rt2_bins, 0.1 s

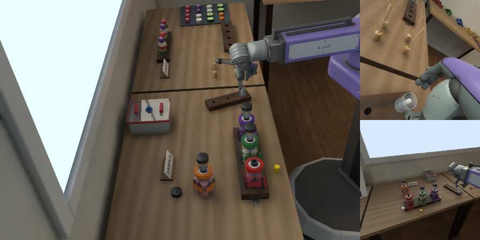R 475 -206 87, 0 0 -100, -68 -74 0, 48, tips 15 16 122, 23 78 123, 6 79 123, -8 31 78, -18 32 70. Base. Camera 1130 1054 1071, -21 -74 -64, -93 34 -9

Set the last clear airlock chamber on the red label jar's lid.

0 129 128 119 128 128 130 127 128 128 128 129 127 128 128 127 128 128 128 128 128 128 128 128 128 128
